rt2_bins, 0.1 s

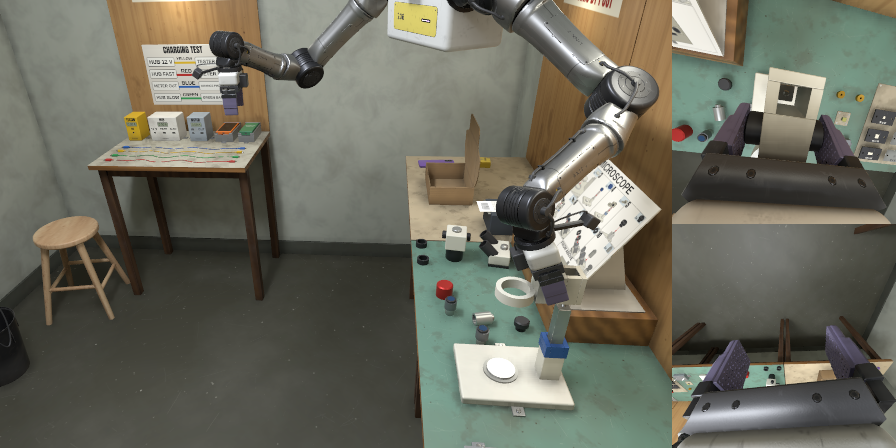R 541 -254 1204, 1 0 -100, -39 -92 -1, 94. L 177 654 1034, -35 20 -91, 50 87 0, 76. Base. Camera 836 1172 1587, -34 -80 -49, -91 41 -3

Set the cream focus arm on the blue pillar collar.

0 128 128 128 128 128 128 0 128 129 126 128 128 128 77 128 128 128
